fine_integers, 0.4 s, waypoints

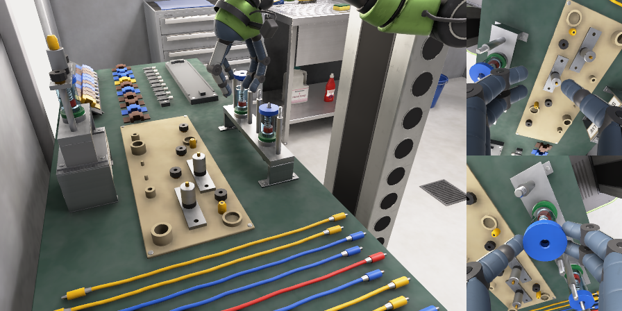R 273 -90 182, 0 0 -100, -94 35 0, 38, tips 0 -28 145, 12 27 147, -12 26 146. L 374 140 245, 0 -1 -100, 97 25 0, 36, tips 0 27 145, 12 -26 147, -12 -26 146. Base. Camera 605 718 478, -30 -79 -53, -93 36 -2
27278,-9017,18239,-17869,25790,41,3776,0,-2804,14528,1151,2717,14653,-1152,2646,14620,37447,14038,24517,19253,24783,-61,3585,0,2729,14529,1152,-2576,14669,-1151,-2556,14628,0,0,0

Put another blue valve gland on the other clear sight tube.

27278,-9017,15239,-17735,25932,6,2333,0,-1997,14344,1152,1954,14471,-1151,1993,14450,37417,14063,24563,19239,24768,25,3585,0,2684,14554,1151,-2618,14692,-1152,-2584,14659,-1,-31,0
